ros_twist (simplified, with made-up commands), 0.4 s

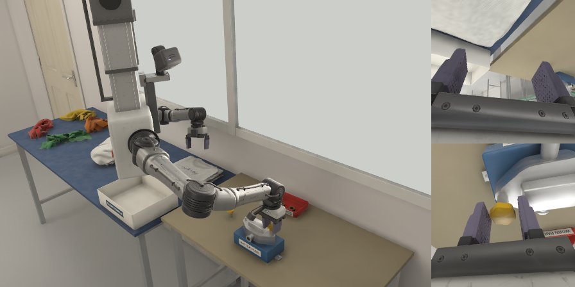R 474 -481 144, 0 0 -100, -49 87 0, 40. L 326 221 190, -13 -32 -94, 79 -61 9, 94. Base. Camera -3 -1705 1173, 19 87 -45, 97 -25 -6

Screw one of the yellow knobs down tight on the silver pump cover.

right_twist: {linear: {x: -0.001, y: 0.000, z: 0.001}, angular: {x: 0.00, y: 0.00, z: 2.22}}
right_gripper: {position: 0.040}
left_twist: {linear: {x: 0.000, y: 0.000, z: 0.000}, angular: {x: 0.00, y: 0.00, z: 0.00}}
left_gripper: {position: 0.094}
cmd_vel: {linear: {x: 0.000, y: 0.000}, angular: {z: 0.000}}
